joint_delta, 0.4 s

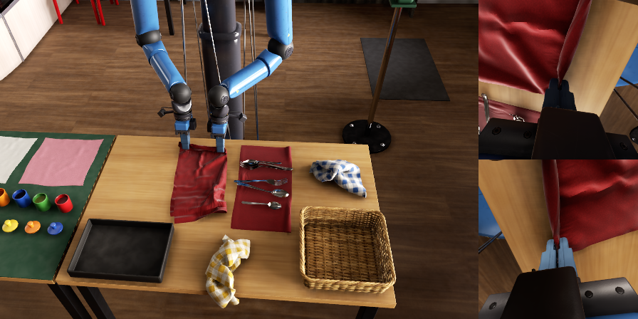R joints -34 -21 104 -6 -74 -55, 301 -97 25, 20 0 -98, 98 0 20, 7. L joints -43 -15 100 -7 -77 -46, 311 42 26, 19 -1 -98, -98 0 -19, 4. Torso joints 786. Base. Camera 1457 268 1156, -69 -9 -72, -10 99 -3

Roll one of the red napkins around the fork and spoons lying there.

R500498497516480496512 L495500496516480503515 B500500500
